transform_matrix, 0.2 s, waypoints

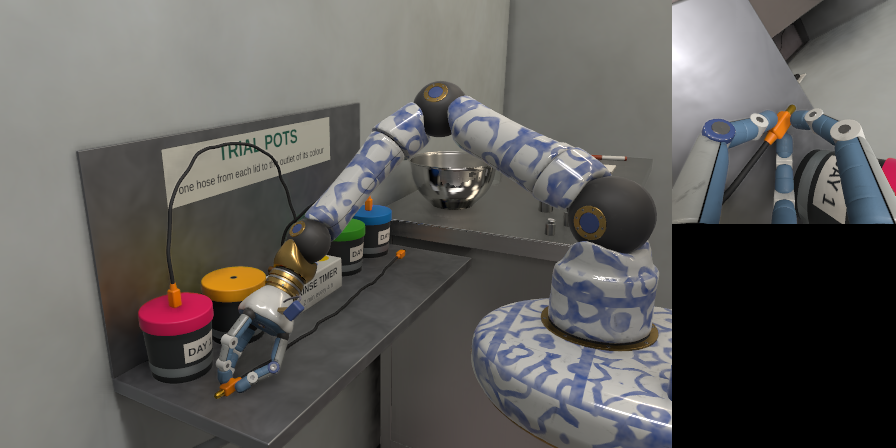R 521 297 20, 8 76 -65, 89 24 39, 17, tips 0 -16 147, 14 8 146, -15 9 146. Base. Camera 1 855 484, 49 -82 -29, -86 -51 -2
matrix: -0.446 0.891 0.079 0.521 0.607 0.237 0.758 0.297 0.657 0.386 -0.647 0.020; gripper: 0.017; thumb: 0.000 -0.016 0.147; index: 0.014 0.008 0.146; middle: -0.015 0.009 0.146
base: 0.000 0.000 0.000

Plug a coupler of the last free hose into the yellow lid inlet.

matrix: -0.446 0.891 0.079 0.522 0.607 0.237 0.758 0.297 0.657 0.386 -0.647 0.019; gripper: 0.000; thumb: 0.000 -0.005 0.141; index: 0.000 0.000 0.137; middle: 0.000 0.000 0.137
